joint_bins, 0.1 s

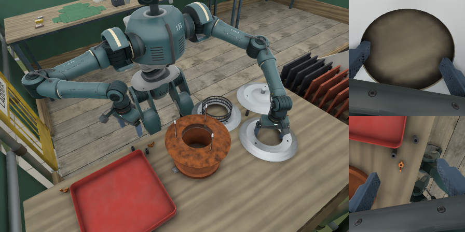R joints 89 86 -92 139 -93 87 -62, 290 -310 175, 1 0 -100, -91 -41 -1, 88. L joints 77 29 -100 55 -91 70 -13, 584 248 20, 1 0 -100, -65 -76 -1, 107. Torso joints 383. Base. Camera 871 -412 829, -60 33 -73, 54 84 -7

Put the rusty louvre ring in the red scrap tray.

134 114 137 122 140 136 148 204 128 128 128 128 128 128 128 255 128 128 128 128
